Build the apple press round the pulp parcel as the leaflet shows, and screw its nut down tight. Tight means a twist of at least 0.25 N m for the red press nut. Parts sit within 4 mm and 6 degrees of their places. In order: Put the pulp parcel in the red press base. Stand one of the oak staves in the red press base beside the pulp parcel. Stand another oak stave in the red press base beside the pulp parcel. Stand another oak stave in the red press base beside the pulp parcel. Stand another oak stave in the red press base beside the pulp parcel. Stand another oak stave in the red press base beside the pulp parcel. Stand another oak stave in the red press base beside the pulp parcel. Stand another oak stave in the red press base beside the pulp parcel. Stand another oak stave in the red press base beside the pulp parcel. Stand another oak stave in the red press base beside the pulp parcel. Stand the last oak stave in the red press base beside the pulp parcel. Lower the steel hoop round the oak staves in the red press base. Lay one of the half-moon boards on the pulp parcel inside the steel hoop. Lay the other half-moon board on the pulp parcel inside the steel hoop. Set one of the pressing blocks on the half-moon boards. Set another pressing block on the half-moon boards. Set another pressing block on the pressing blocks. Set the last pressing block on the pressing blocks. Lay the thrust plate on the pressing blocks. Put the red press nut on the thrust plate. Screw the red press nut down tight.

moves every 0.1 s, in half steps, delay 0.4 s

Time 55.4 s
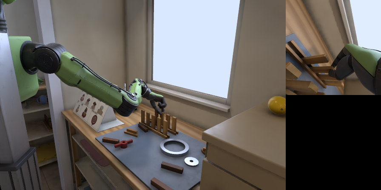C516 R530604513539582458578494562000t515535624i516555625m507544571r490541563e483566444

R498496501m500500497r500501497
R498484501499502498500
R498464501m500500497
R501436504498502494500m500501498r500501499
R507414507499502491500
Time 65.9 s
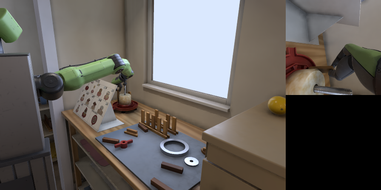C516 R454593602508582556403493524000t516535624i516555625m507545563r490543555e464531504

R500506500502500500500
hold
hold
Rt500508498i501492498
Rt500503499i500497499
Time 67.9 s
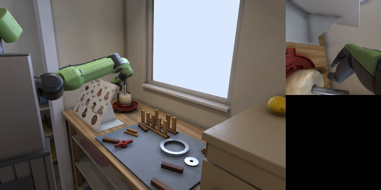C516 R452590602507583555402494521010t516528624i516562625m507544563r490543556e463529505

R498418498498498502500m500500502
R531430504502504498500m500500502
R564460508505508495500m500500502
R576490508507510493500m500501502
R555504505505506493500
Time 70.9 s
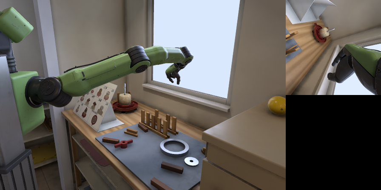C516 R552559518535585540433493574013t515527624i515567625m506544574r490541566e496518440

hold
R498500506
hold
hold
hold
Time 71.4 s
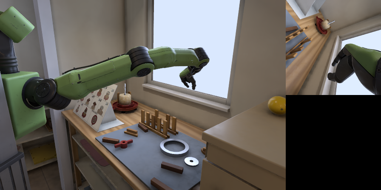C516 R565559491541585535444493582013t515527624i515567625m506544574r490541566e499518422

hold
R512518514512508494500
R520536526523516487500
R520544533528520484500
R512542534529520482500
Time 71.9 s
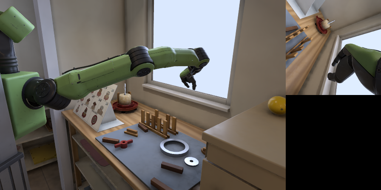C516 R565559491541585535444493583013t515527624i515567625m506544574r490541566e499518422

R498540539529522485500
R484536541529524485500
R469532544528524486500
R454526543529526489500
R439520539528528494500
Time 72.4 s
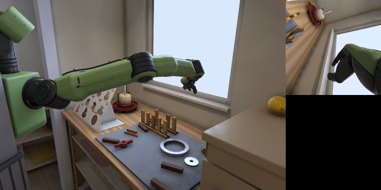C516 R569566498553573543454483587013t515527624i515567625m506544574r490541566e501523414

R430512532526528495500
R430504522522530497500
R435498508523532500500
R448496498520532503500
R462494491519532505500
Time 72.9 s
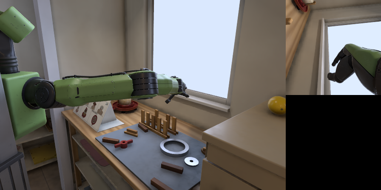C516 R561573509570556544472465589013t515527624i515567625m506544574r490541566e502537403

R479496484515534507500
R491496483513536510500
R500496480507536513500
R503504480505534516500e481576541
R507506480503534520500
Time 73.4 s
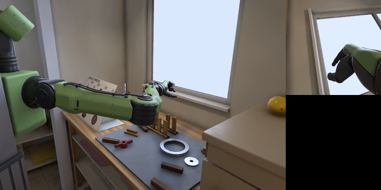C516 R546573510580550533497448585013t515527624i515567625m506544574r490541566e502559399

R508510483501532521500
R508520486500530523500
R506524489496528525500
R500528493494526528500
R497530498492522529500
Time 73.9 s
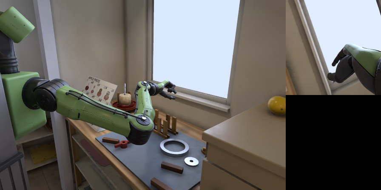C516 R546574504580558511530443577013t515527624i515567625m506544574r490541566e498579408

R492532501491520531500
R488532503488518531500
R484532505487514533500
R481532508487512533500
R479532511487510533500
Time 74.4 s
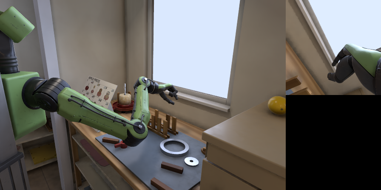C516 R546582501565576491560457568013t515527624i515567625m506544574r490541566e492591425

R477528513486508532500
R484516508491504521500
hold
R498500499
R500498500500500500500
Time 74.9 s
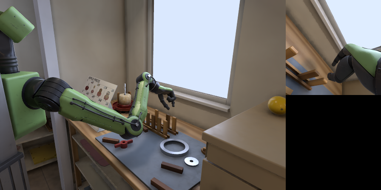C516 R540591503538589475577485562013t515527624i515567625m506544574r490541566e487593441

hold
R500504500
R500520500
R498538499
R499542502
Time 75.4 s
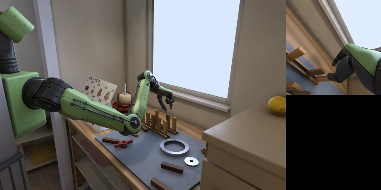C516 R538593503529591470579495561013t515527624i515567625m506544574r490541566e486592446

R499534502t500503500i500497500
R500526500t500502500i500498500
R498522499t500506499i501494499m500500498r500500498
R500512500t500499500i499500500m500500501r500499500
Rt500503499i500497499m500500499r500500499
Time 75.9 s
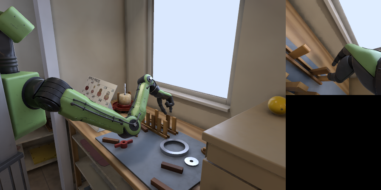C516 R538599504529591470579495561013t515527624i515567625m506544574r490541566e485595444

Rt500499501i500501501m500500501r500500501
Rt500502500i500498500
Rt500500501i500500501
Rt500504500i500496500
hold
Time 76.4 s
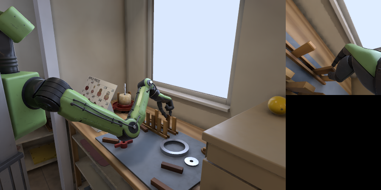C516 R538604504529591470579495561008t515531623i515563624m506544574r490540565e484596442

Rt499504500i500495500
Rt499503500i500496500
Rt500503500i501495500
Rt501500500i500497500
Rt501504499i501496499
Rt501508497i501492497m500500497r500500497
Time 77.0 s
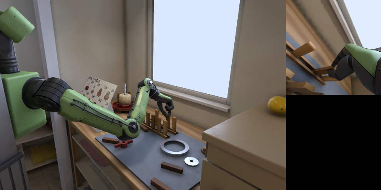C516 R538604504529591470579495561002t515535624i516559626m506543574r490540566e484596442

Rt501512496i502490496
Rm500500497r500500497
Rt501511497i502489496m500500497r500500497
Rm500500497
Rm500500497r500500497
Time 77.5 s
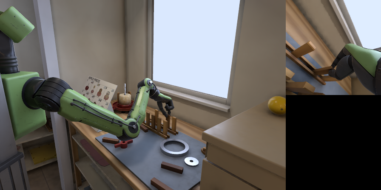C516 R538604504529591470579495561000t515536624i516556625m506544573r490540564e484596442

R500498500
R500484500m500500497r500501497
R499464502
R498434503501498498500
R494410508502496497500m500500497r500501498
R488396519509490492500
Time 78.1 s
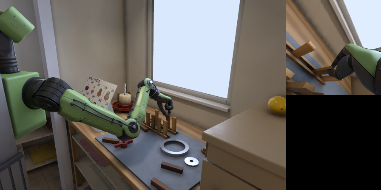C516 R538603504529591470579495561000t515536624i516556625m506544568r490540559e484596442

R481398528514484485500
R484408521519486479500m500501499r500501499
R495422504521492473500
R520446467519506472500
R542470436516518472500
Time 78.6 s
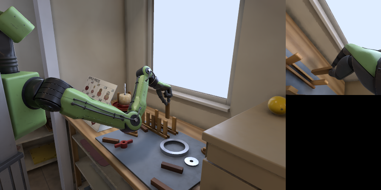C516 R536583507534591476575489565000t515536624i516556625m506544564r490542556e486590448

R553484415512524474500
R555488409508526473500
R552482409508524470500
R549474417507522468500
R541462431506516466500
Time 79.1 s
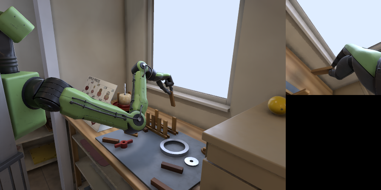C516 R541568500554583489571462559000t515536624i516556625m507545563r490543556e491587440

R530452448502508464500
R516446477501498463500
R504444508502488464500
R488452541500478470500
R474466566496472476500
